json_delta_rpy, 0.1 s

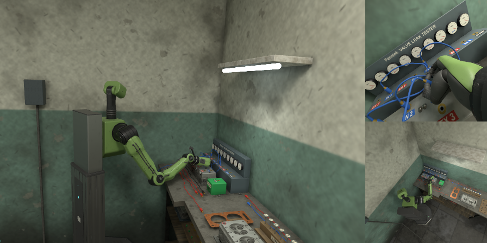R 700 -307 913, 82 39 -42, 43 -90 0, 0, tips 15 36 106, 19 56 109, 6 46 62, -10 44 55. Base. Camera -682 -1426 1513, 69 71 -16, 72 -69 5

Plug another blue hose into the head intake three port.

{"arm": {"position": {"x": -0.2, "y": 0.6, "z": 1.7}, "grip": 0.01, "thumb": {"thumb_x": -1.0, "thumb_y": -4.0, "thumb_z": 4.0}, "index": {"index_x": -1.0, "index_y": 3.0, "index_z": 4.0}, "middle": {"middle_x": 0.0, "middle_y": 0.0, "middle_z": -1.1}, "ring": {"ring_x": 0.0, "ring_y": 0.0, "ring_z": -1.1}}}
